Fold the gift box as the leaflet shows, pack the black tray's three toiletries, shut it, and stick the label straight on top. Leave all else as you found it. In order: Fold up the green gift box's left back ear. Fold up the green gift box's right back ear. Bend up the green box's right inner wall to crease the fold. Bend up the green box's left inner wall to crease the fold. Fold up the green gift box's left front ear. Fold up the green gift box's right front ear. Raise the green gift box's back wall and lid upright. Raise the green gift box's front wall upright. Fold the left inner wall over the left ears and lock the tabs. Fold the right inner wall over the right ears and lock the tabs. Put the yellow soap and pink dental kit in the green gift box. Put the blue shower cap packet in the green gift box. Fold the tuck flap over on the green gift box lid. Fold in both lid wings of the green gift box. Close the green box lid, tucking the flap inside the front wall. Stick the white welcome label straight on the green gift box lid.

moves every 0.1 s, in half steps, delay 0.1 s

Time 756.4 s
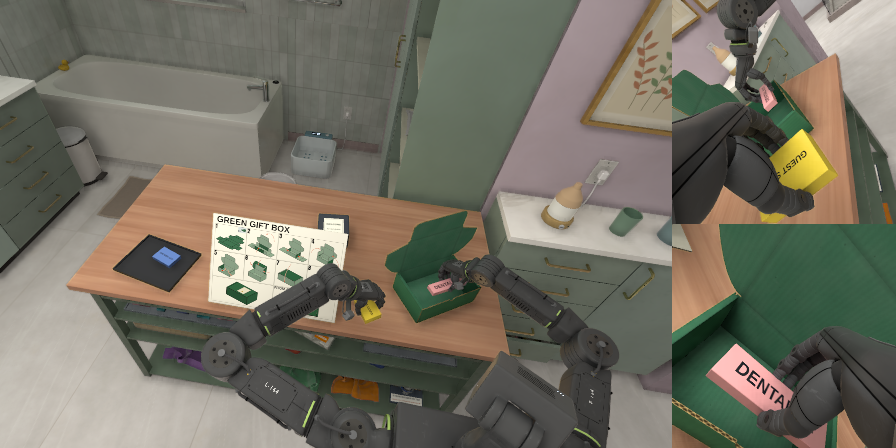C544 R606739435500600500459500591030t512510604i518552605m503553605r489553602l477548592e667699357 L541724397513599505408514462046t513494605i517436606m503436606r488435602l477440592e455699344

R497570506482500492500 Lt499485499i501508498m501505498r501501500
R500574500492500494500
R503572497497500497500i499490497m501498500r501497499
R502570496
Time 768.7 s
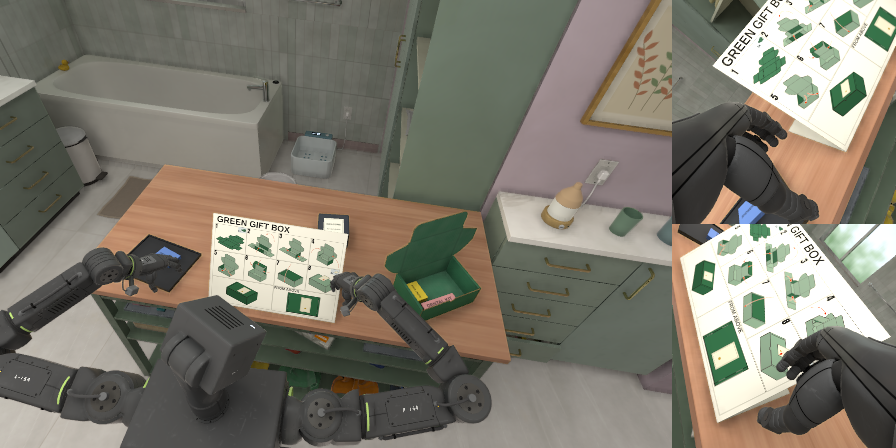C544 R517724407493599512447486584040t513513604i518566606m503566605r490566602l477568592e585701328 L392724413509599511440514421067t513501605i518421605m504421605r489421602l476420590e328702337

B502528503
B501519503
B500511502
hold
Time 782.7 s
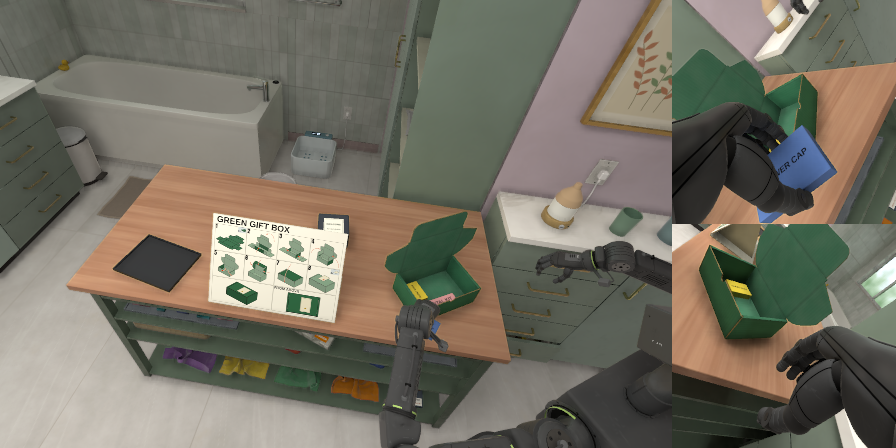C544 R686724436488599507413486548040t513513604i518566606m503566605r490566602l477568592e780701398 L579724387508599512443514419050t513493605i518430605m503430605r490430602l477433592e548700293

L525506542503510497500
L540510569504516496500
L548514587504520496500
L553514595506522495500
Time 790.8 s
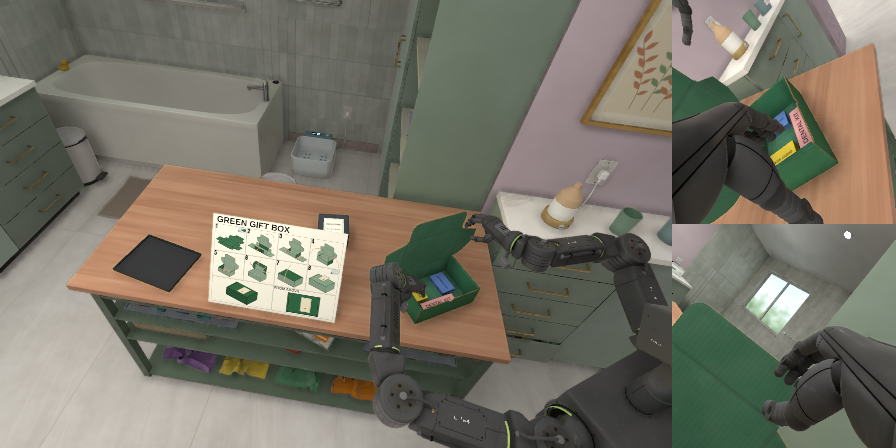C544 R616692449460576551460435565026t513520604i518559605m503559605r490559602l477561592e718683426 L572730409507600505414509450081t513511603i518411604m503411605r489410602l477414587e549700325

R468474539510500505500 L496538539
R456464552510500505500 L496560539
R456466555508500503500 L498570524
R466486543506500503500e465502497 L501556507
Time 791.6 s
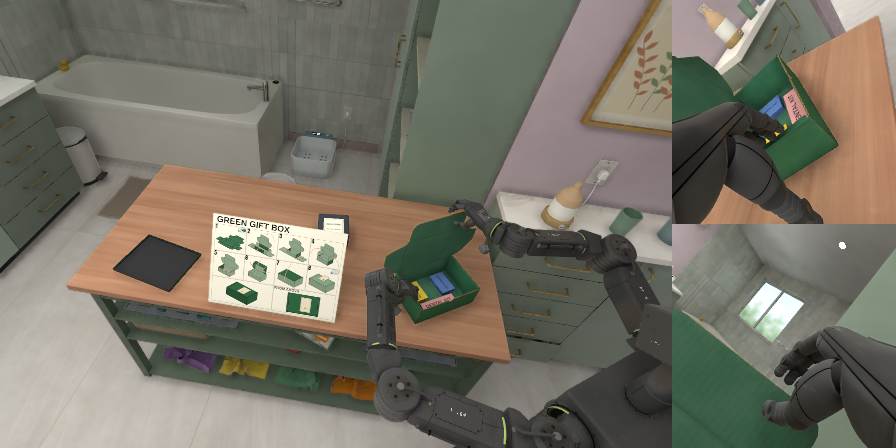C544 R605691462458572556462430561026t513520604i518559605m503559605r490559602l477561592e709684426 L571744416507600505414509450081t513511603i518411604m503411605r489410602l477414587e550706331

R494552505508500503500 L501514499
R502538496520500509500
R506522489529500514500
R509510483536500518500e505532506
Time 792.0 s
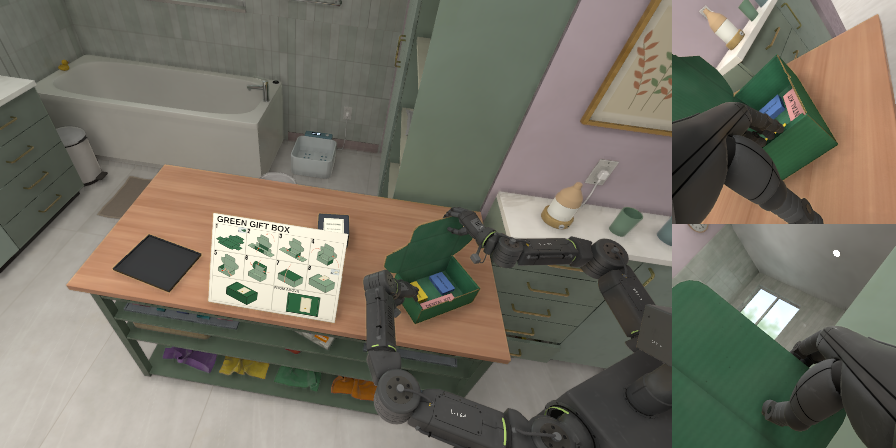C544 R604699463456565562465424555026t513520604i518559605m503559605r490559602l477561592e708691427 L571745416508599506414510450081t513511603i518411604m503409604r489410602l477414587e550707330

R511508482539500518500 Lm500502502
R509510483540500520500 L503510500m500503502
R509510486542500518500t500503500i500498500r499496500 Li499500500
R507510488542500518500t500509499i500495499m500498500r499495500 Lm500503502
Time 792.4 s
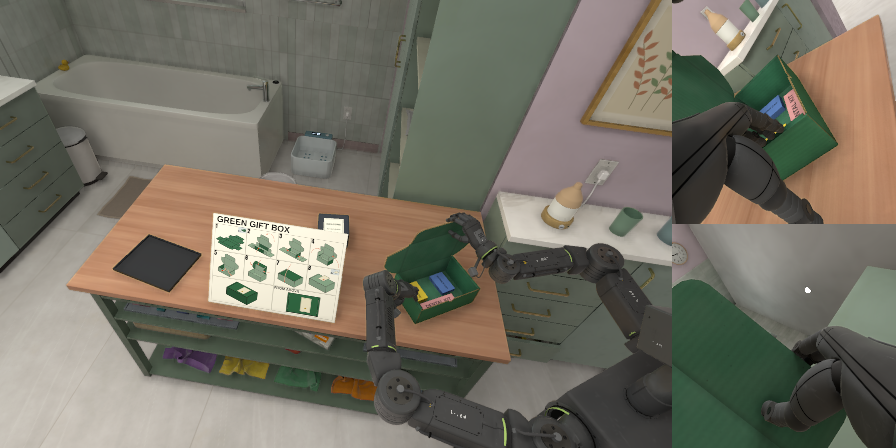C544 R605699460449543575475410535028t513519604i518561605m503559605r490559602l477562592e709697428 L571745416509599506414511450081t513511603i518411604m503409604r489410602l477413586e550707330

R506512489540500520500t501514497i500492498m500497499 Lm500503502
R507516488539500518500r500498500e494560500 Le503500506
R511520482535500517500t500509498i500495500e499566499 Lm500504502
R512524481t500502500i500500501m500501501r500501500l500499500e503566497 Li501500500e505494506
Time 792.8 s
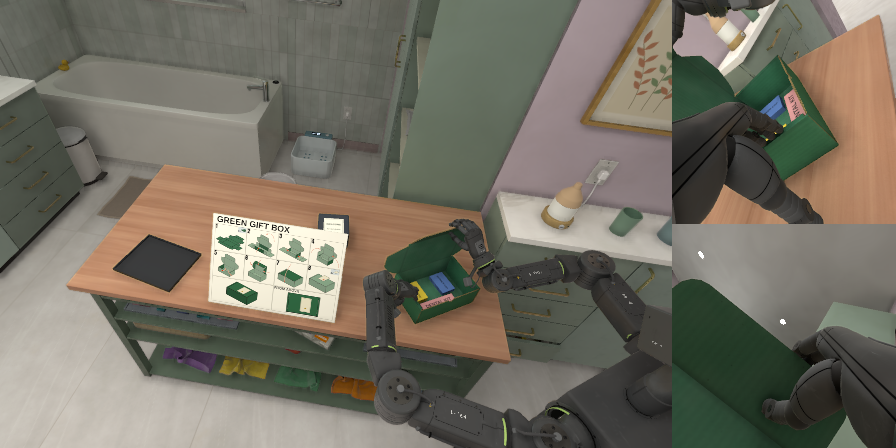C544 R606700458446518582485402512022t513522604i518558604m503556604r489554602l477562592e709705429 L571745416509599506414511450081t513511603i517411604m503409605r489410602l477413586e550707330

R511528482t500496501i500502501m500502501l500501500e507556496
R510532485497500500500t500493501i500501500m500503501r500502500e509550495 Lm501504502
R509534486492500497500t500496501i500498500m500501500r500499500l500499500e509542495
R507534488486500494500t500498500i500498500r500501500l500499500e509538495 Lm501504503
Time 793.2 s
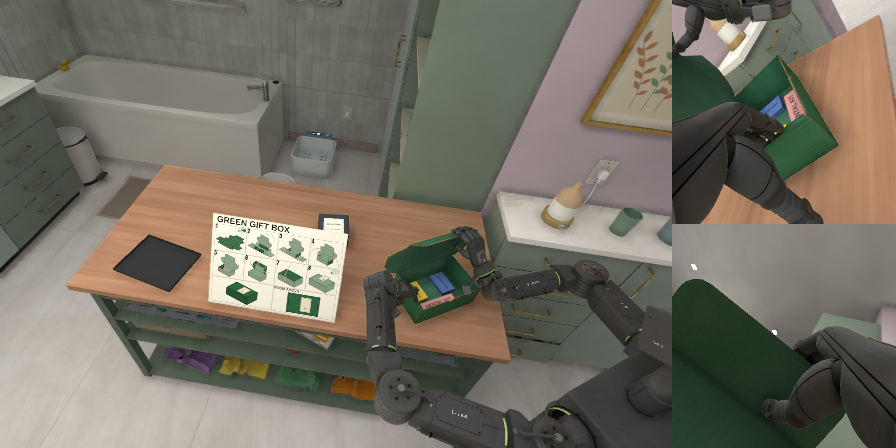C544 R608705453445513583487401507028t513520604i518563605m503558605r489556602l476564592e710715428 L571745416509599507414511450081t513511603i518411604m503409605r489410602l477413586e550707331

R510534488480500491500t500497500i500500499m500502500r500503500l500501500e510538493
R515532489472502488500t500491500i500507500m500509500r500509500l500507500e516538493 Lm500505503
R519528491467502485500t500497500i500502500m500503500r501507499l500503500e519536494 Lm500505502
R517528489462500483500t500494500i499506500m500506499r501509499l501506500e513540491
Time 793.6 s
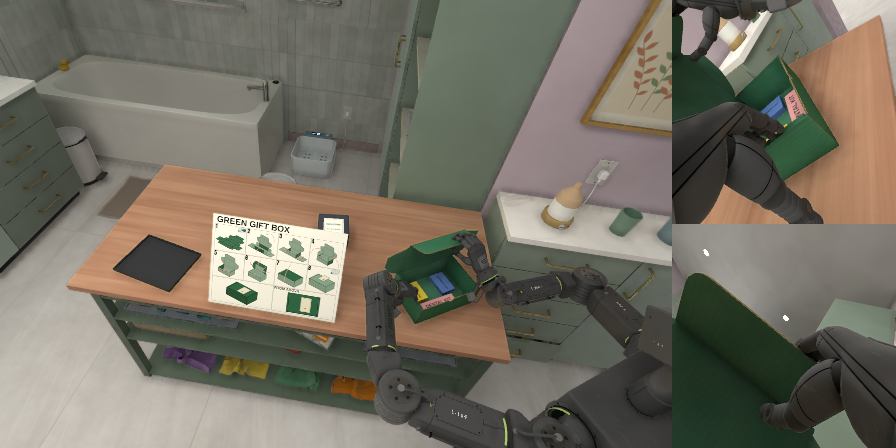C544 R610710450447527581481404520039t513515605i518567605m503565606r489564603l477568592e712722427 L571745416509599507414511450081t513511603i518411604m503409606r489410602l477413586e550706330

R515528486460500483500t500497500r501507499e507528493
R512532486460500483500t500492500i499508499m500508499r500511499l501509498
R509536489462500483500t500496500i500502500m500502500r500506499l500505499
R504544496469500485500t500492500i500504500m500504500r500508499l500504499 Lm501505501
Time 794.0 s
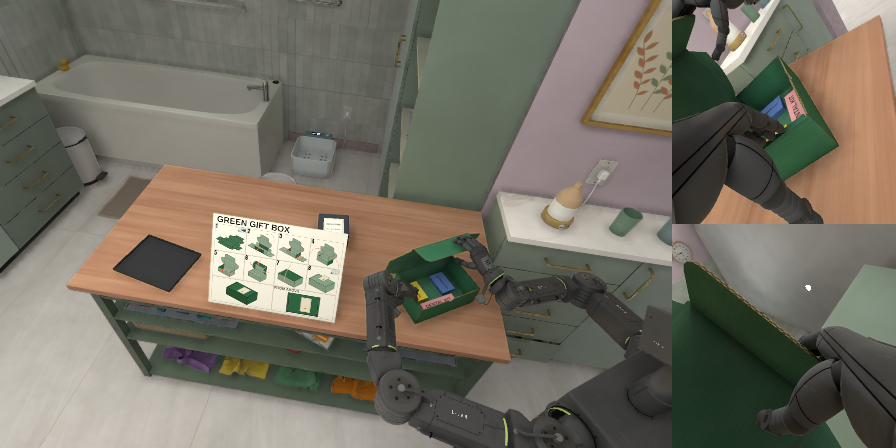C544 R613715447451550572472413541056t513509605i518578604m503578604r490577601l478575591e714727426 L571745416509599507414511450081t513511603i518411604m503410606r489410602l477413586e550706330

R503548503475500488500m501499501r500504500l500500501
R498550510480500491500t500491500i499503501m501500501r500506500l500502500
R495550513486500494500t500494500m501494501l500502499
R494546517490500495500t500493500i500503501m500492502r500503500l499505498 Lm501505501
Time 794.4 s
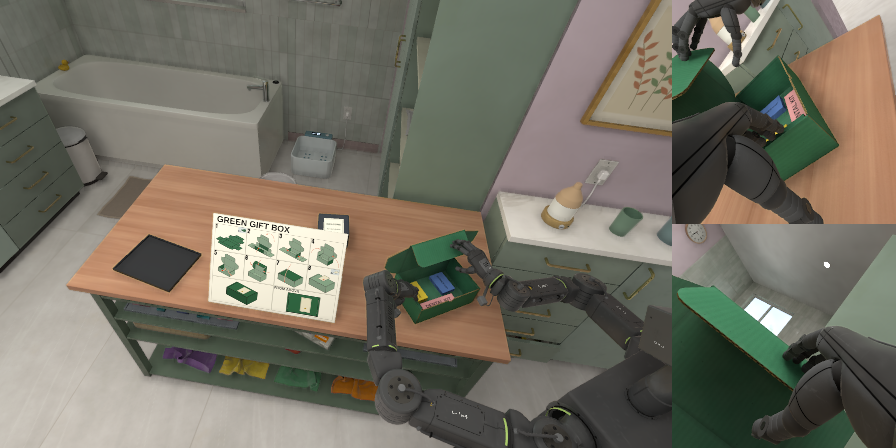C544 R613722447454561565467421552073t513502605i517584605m504590604r490585601l477578591e714728425 L571745416509599507414511450081t513511603i518411604m503410605r489410602l477413586e550706331

R494540517t500495500r500500501l499506498
R497530517i501500500m499493501r500499501e501504499 Lm500506502
R497522514i500497500m499493501
R498512510r500498501
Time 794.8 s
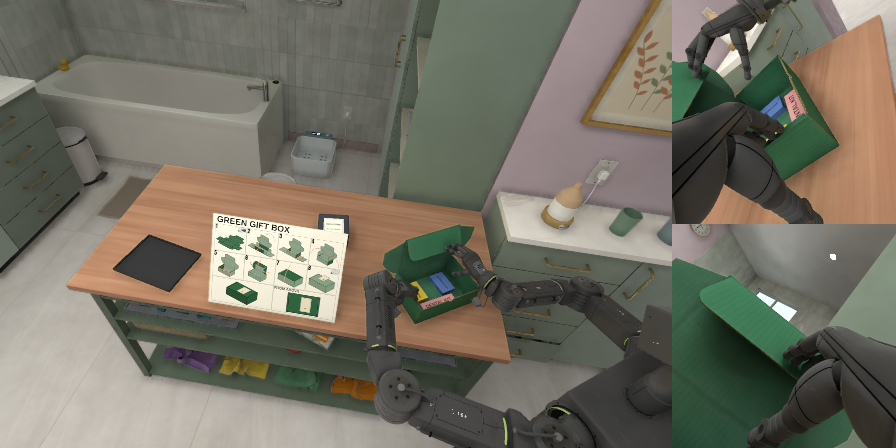C544 R612729450455563563466423553077t513495605i518585605m504585605r490585602l477583588e714731425 L571745416509599507414511450081t513511603i518411604m504410604r489410602l477413586e550706331

Ri500499500m499495501
hold
hold
R512494478496500498500t500497500i500503500m500501501r500503500l500502499
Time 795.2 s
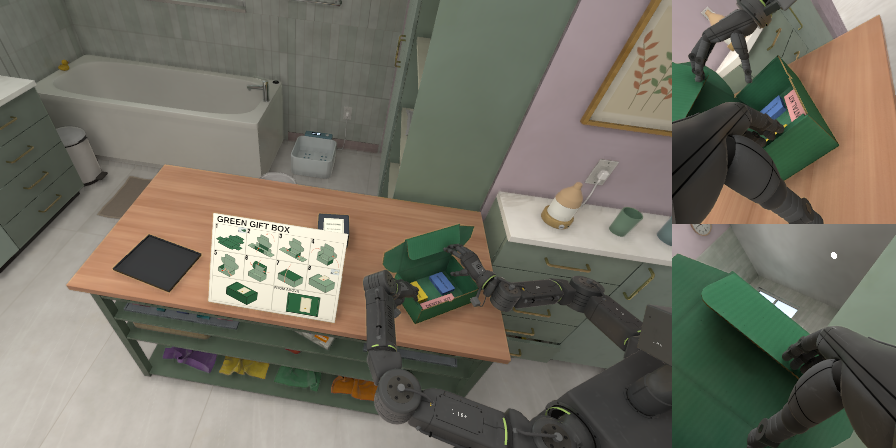C544 R612730450455564563466423554075t513495605i518584605m503582605r490584602l476584588e714731425 L571745416509599507414511450081t513511603i518411604m504410605r489410602l477413586e550706330

R521488455494500497500t500494499i500506499m500506501r500506500l500504498
R530482447493496496500m500507500
R530482456493494493500m500506499e520486506 Lm500507503
R531482463493492493500m500504499e524480508
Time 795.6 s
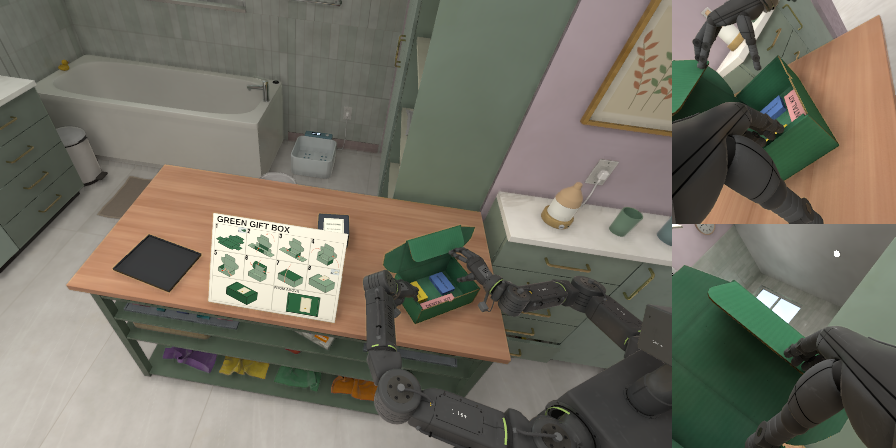C544 R615728443455566560464425556081t513490603i518589604m503589606r490589602l476587586e715731425 L571745416509599507414511450081t513511603i518411604m504410605r489410602l477413586e550706330

R524480458493490493500e511516495
R527478461492488491500e490606454 L501508499
R542470469488482487500m500499500e508588462 L501492499
R560464482485476481500m500498500e547514495 L497470497496500504500
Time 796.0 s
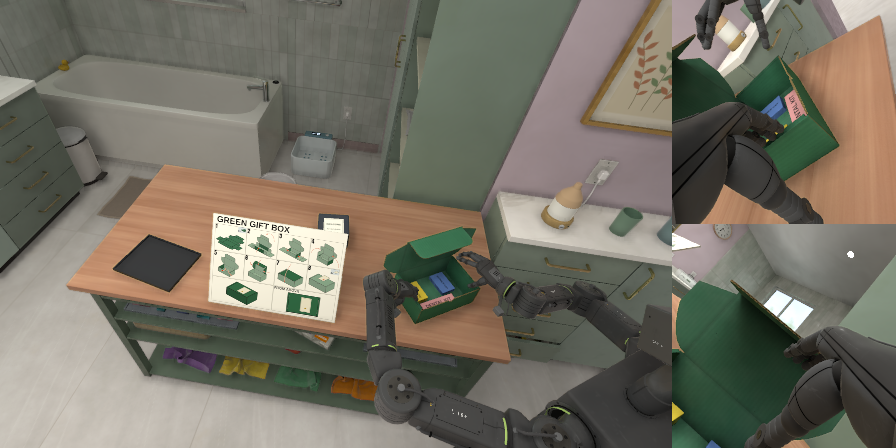C544 R620724435455572553456430556081t513490603i518589604m503592605r490590602l476588586e717735423 L571745416509599506414511450081t513511603i518411604m503410606r489410602l477413586e550706330

R564458492487468480500e580438524 L492434494500496500500m500506501
R561458503488464481500e595410526 L485404490503492494500m500498499
R557458518488462481500e597414516 L478388485509486489500m500495498
R553458530489460483500e588432503 L472392488512482486500m500495498
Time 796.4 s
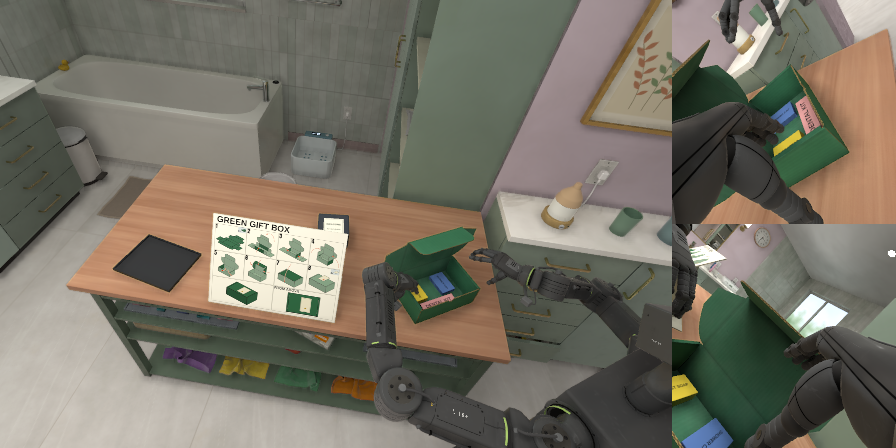C544 R630717434456581539437441551081t513489603i518589604m503590605r490590602l476588586e728731424 L569733415511599507416513447081t513511603i518411604m504415607r489410602l477413586e550703329

R550460541491458484500e569452495 L472406493520484487500m500497499
R545462548492458486500 L474426502527488488500
R541466552499458490500 L483450511536494491500
R535472555507460493500 L488470517538498497500
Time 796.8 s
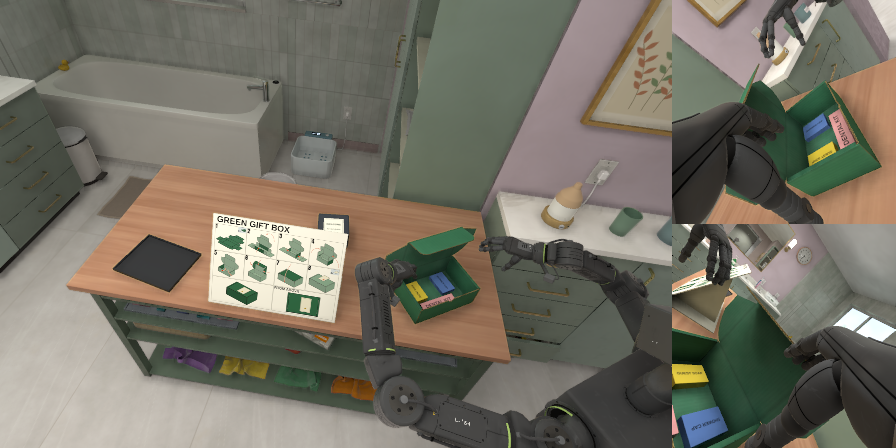C544 R639711442457587522420452535081t513489603i518589604m503590605r490590602l476588586e742721424 L564716415517596522423527442081t513511603i518411604m504411606r489410602l477413586e548699324

R526480555518464499500 L492484521540500501500
R517490550527468505500 L494492522540502501500
R508500544534474510500 L496496523540502501500
R501506540538480514500 L495498524539502504500
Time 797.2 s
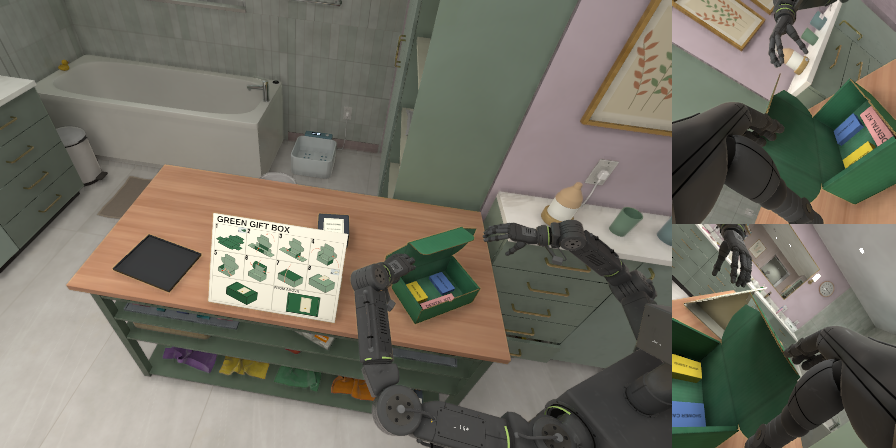C544 R643708451452585522415449510081t513489603i518589604m503590605r490590602l476588586e746718423 L562713420518588545423541451081t513511603i518411604m504411606r489410602l477413586e548702321

R496510537539484515500 L496498525539502504500
R493510534539484518500 L496500525539504504500
R493510534539486518500 L498500527539504504500
R493510534539486518500 L498498527539502504500
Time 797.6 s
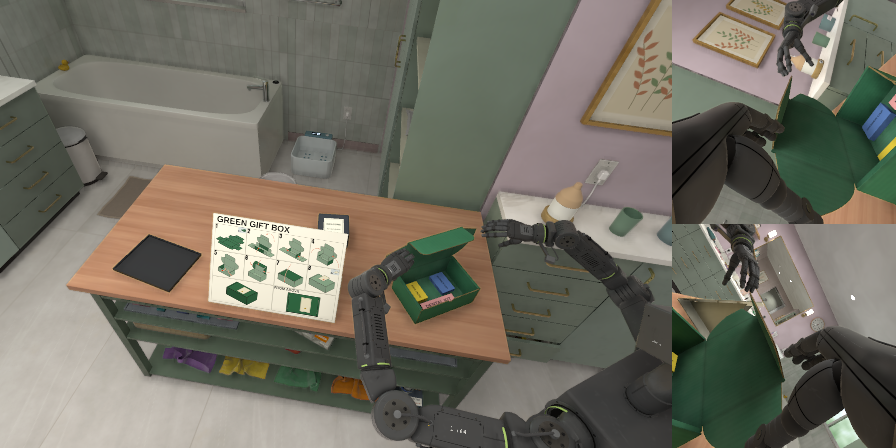C544 R642709459441572535420441487081t513489603i518589604m503590605r490590602l476588586e747723422 L561712425517574565421549464081t513511603i518411604m504411606r489410602l477413586e548707320

R493508534539486518500 L498498527539502504500
R490508534539486518500 L496498528539502504500
R490506534539486518500 L496498528539504504500e512548527
R489504535539486518500 L496496528539504504500e517558533
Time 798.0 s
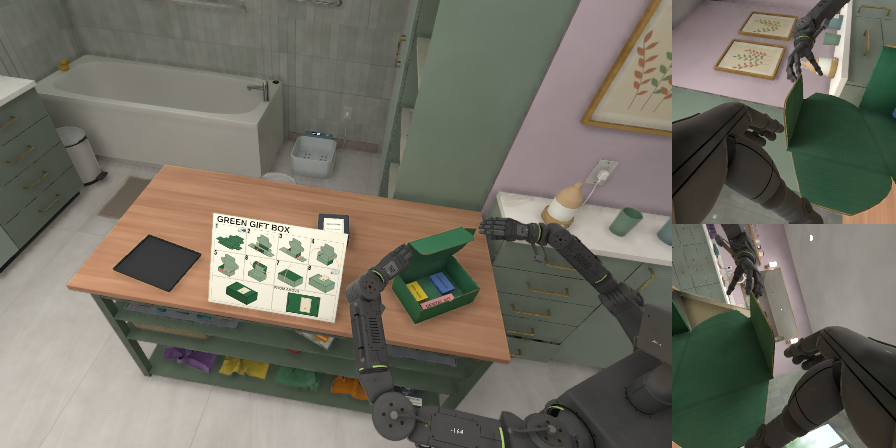C544 R640710466430555545430438465081t513489603i518589604m503590605r490590602l476588586e744731420 L560711431516557581419555478081t513511603i518411604m504411606r489410602l477413586e548714322

R490502534539486518500 L498496530541502503500e520558539
R489502532539486518500 L498494530539502504500e524554540
R491500528535488517500 L499494525534502504500e525548542
R492500521526492514500 L498494518528502504500e526542539
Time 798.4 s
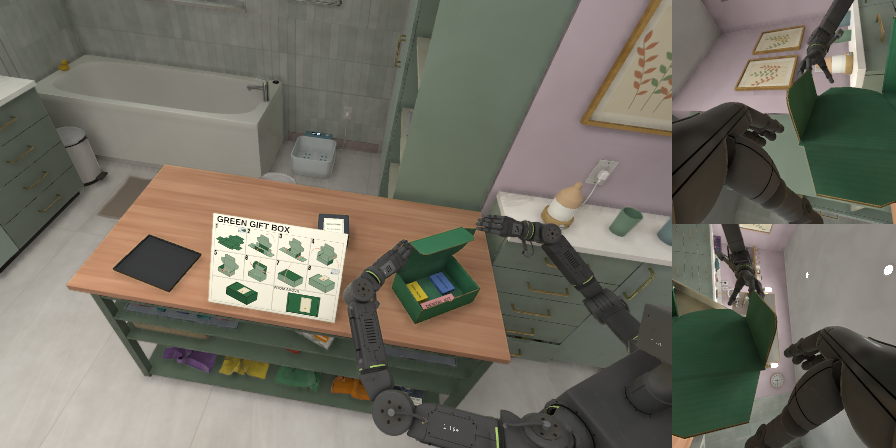C544 R637710472420535548441441445081t513489603i518589604m503590605r490590602l476588586e735739420 L559710437517535592417556494081t513511603i518411604m504411606r489410602l477413586e551723328

R497498511517496509500 L501498510e519530526
R500498503 L501498504508500500500e511514515
L501498499
hold
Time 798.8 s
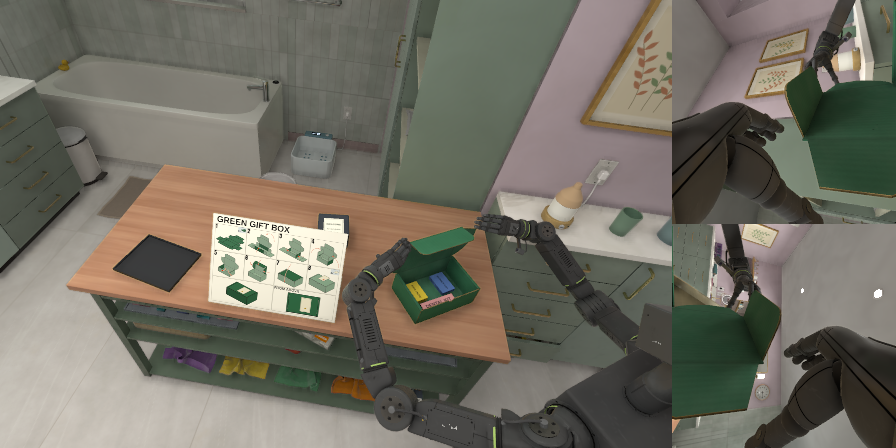C544 R636709475417526549446444438081t513489603i518589604m503590605r490590602l476588586e729741419 L559710440518526595417555500081t513511603i518411604m504411606r489410602l477413586e555729333

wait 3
Lt500501500i500499500m500499500
Lt500506498i500493497m500496498r500498499
Lt498513493i500486492m500489494r500492496l499495497
Lt500517489i500482488m500483489r500485491l499491493
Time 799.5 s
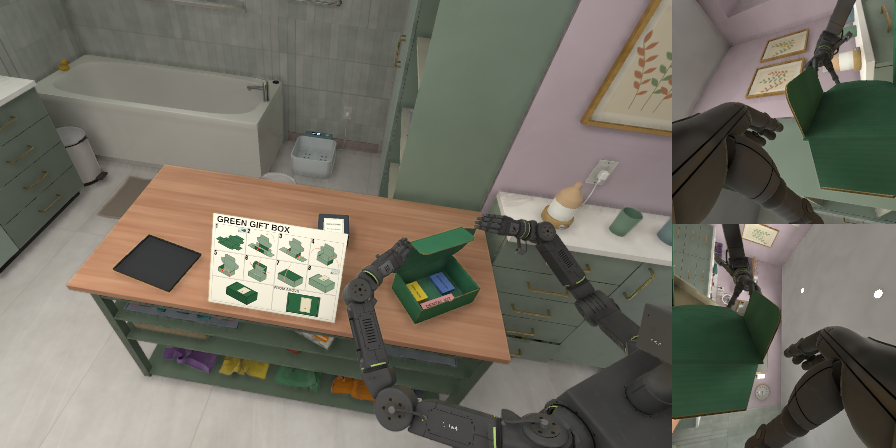C544 R636709475417526549445444438081t513489603i518589604m503590605r490590602l476588586e729741419 L559709440518526595417556500081t513513602i518407603m504409605r489409602l477413586e555729333

Lt498515488i500485488m500483488r501484489l498485487
Lt501509491m500489491
Lm500494495r500493494
Lr500495496l499496496
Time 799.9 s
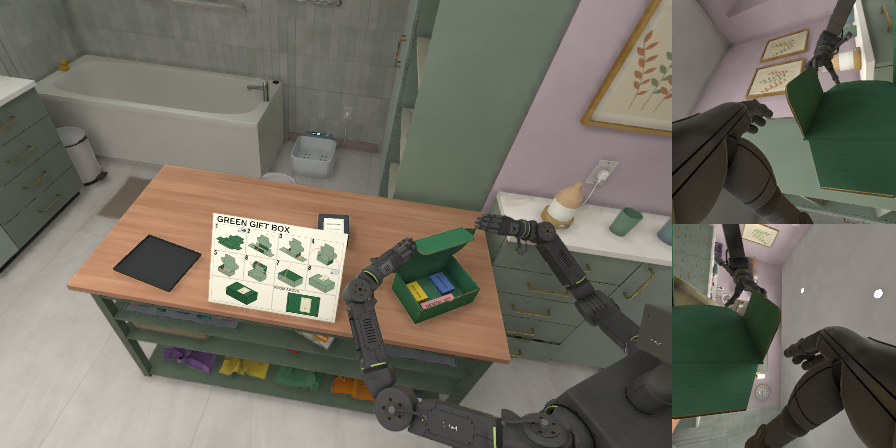C544 R636709475417526549445444438081t513489603i518589604m503590605r490590602l476588586e729741419 L559709440518526595417556500081t512530590i518391590m503391592r490393591l475399575e555729333

Ll499496495
Rt500499500i500502499 Ll499497496
Rt500494498i500508497m500504499r500502499l500501500
Rt500487493i500514492m500511494r500508496l499504497
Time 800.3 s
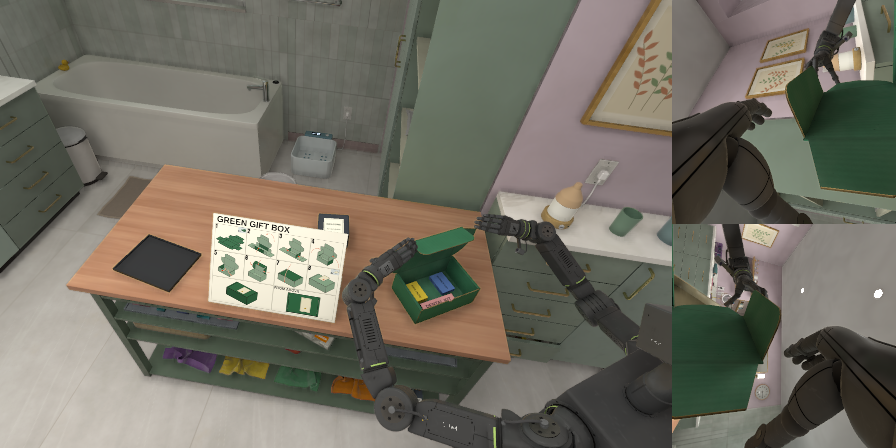C544 R636709475417526549445444438081t513489603i518589604m503590605r490590602l476588586e729741419 L559709440518526595417556500081t513531589i518390590m503389591r490389588l474395570e555729333

Rt499484489i500520487m500516490r500515491l499508494
Rt499485489i500516489m500516488r500516489l498515487
Rt499491491i500512490l498516485
Ri500507493m500506494r500507494
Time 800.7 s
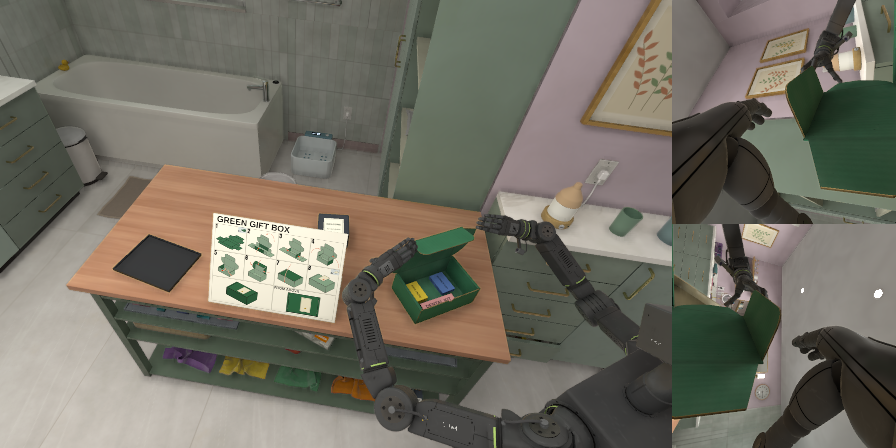C544 R636709475417526549445444438081t512472592i517605596m503606595r490605593l476596579e729741419 L559709440518526595417556500081t513531589i518390590m503389591r490389588l474394569e555729333

Rt500498498i500506494r500505496
Rt501499499i501504495
Ri501504495m500501500
Ri501503496 Le508512512
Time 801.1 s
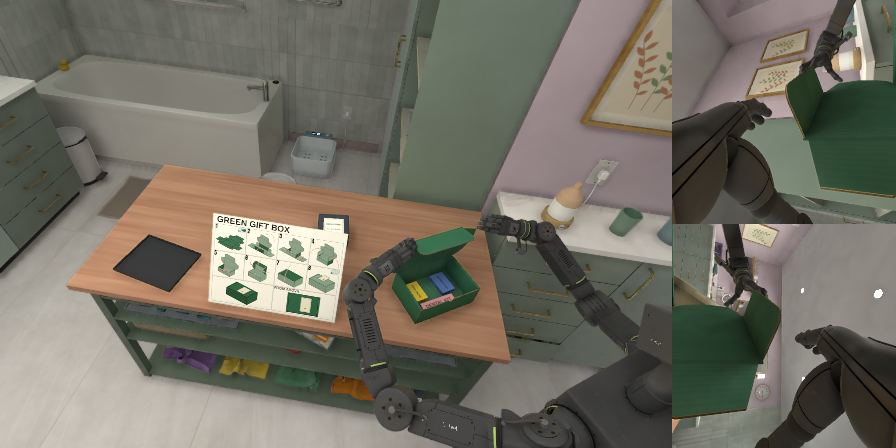C544 R636709475417526549445444438081t512469589i517610592m503610590r490611588l474605570e729741419 L559709440518526595417556500081t513531589i518390590m503389591r490389588l474394569e555729333

Ri500503496 Le515522519
Ri500502496 Le522530523
Le522528523
hold
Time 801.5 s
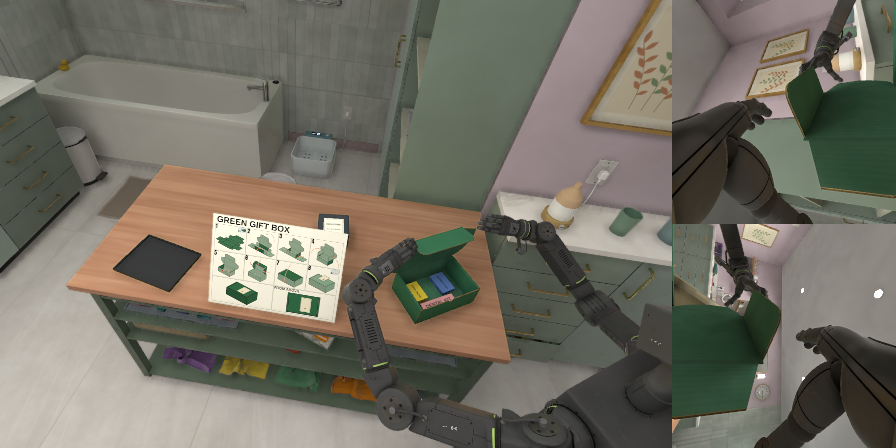C544 R636709475417526549445444438081t513469589i518611591m503611591r490611588l474605570e729741419 L559709440518526595417556500081t513531589i518390590m503389591r490389588l474394569e557732335

Ri500499500
hold
hold
R487502501493498493500t500504504i500495504m500495504r500495504l501496505 L508502512490502498500t500496505i500504504m500505504r500505504l501503504
R474506505486496488500t500510508i500489508m500489508r500489508l502492509 L513506523482506495500t500491508i500510508m500511508r500511508l502508509
